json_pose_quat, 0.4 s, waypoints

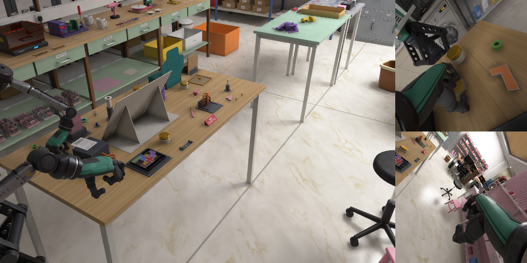R 497 -283 340, 33 -4 -94, 84 47 27, 24, tips 16 20 106, 17 74 108, 6 43 74, -10 40 66, -22 39 60. L 235 430 -4, 0 0 -100, 80 60 -1, 28, tips 16 -17 106, 16 -77 107, 6 -43 74, -10 -40 66, -21 -39 59. Base. Camera 541 -1084 1004, 20 82 -53, 97 -24 0
{"right": {"position": [0.497, -0.283, 0.340], "rotation": [0.151, 0.509, 0.844, 0.069], "gripper": 0.024, "thumb": [0.016, 0.020, 0.106], "index": [0.017, 0.074, 0.108], "middle": [0.006, 0.043, 0.074], "ring": [-0.010, 0.040, 0.066], "little": [-0.022, 0.039, 0.060]}, "left": {"position": [0.235, 0.430, -0.004], "rotation": [0.001, -0.447, -0.895, 0.003], "gripper": 0.028, "thumb": [0.016, -0.017, 0.106], "index": [0.016, -0.077, 0.107], "middle": [0.006, -0.043, 0.074], "ring": [-0.010, -0.040, 0.066], "little": [-0.021, -0.039, 0.059]}, "base": [0.000, 0.000, 0.000]}

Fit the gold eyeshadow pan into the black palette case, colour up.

{"right": {"position": [0.498, -0.283, 0.340], "thumb": [0.016, 0.019, 0.106]}, "left": {"position": [0.234, 0.431, 0.000], "rotation": [0.002, -0.447, -0.894, 0.005], "gripper": 0.021, "thumb": [0.017, -0.022, 0.106], "index": [0.017, -0.072, 0.107], "middle": [0.006, -0.043, 0.075], "ring": [-0.010, -0.040, 0.065], "little": [-0.021, -0.040, 0.059]}}
